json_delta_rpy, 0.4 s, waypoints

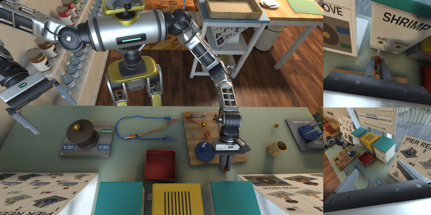R 382 -282 328, 67 47 -57, 57 -82 0, 110. L 634 240 70, 63 -17 -75, -27 -96 0, 14. Base. Camera 691 -63 742, -51 18 -84, 29 96 3

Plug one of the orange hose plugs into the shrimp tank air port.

{"right": {"position": {"x": 0.1, "y": 0.2, "z": -0.4}}, "left": {"position": {"x": 14.1, "y": -4.0, "z": 0.0}, "rotation": {"roll": 0.0, "pitch": 0.0, "yaw": -0.1}, "grip": 0.00}, "base": {"forward": -0.5, "left": 0.0, "turn_left": 0.0}}
